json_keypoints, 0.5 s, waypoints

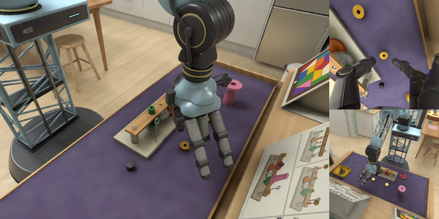R 813 -101 873, 0 0 -100, 82 -57 0, 42, tips 0 -34 175, 30 125 156, 0 32 178, -30 125 157. Camera 934 -464 1277, -35 67 -65, 87 49 4
{"arm": {"points": [812.6, -101.3, 992.7, 787.6, -83.9, 872.6, 838.7, -119.0, 872.9], "thumb": [0.0, -33.6, 175.4], "index": [30.3, 125.2, 156.4], "middle": [0.0, 31.7, 177.7], "ring": [-30.3, 124.8, 156.8]}}

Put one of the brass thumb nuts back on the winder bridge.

{"arm": {"points": [811.2, -100.9, 955.3, 792.7, -87.0, 835.1, 832.5, -114.4, 835.5], "thumb": [0.0, -26.3, 174.4], "index": [30.3, 119.8, 161.1], "middle": [0.0, 20.6, 175.3], "ring": [-30.3, 122.1, 159.6]}}
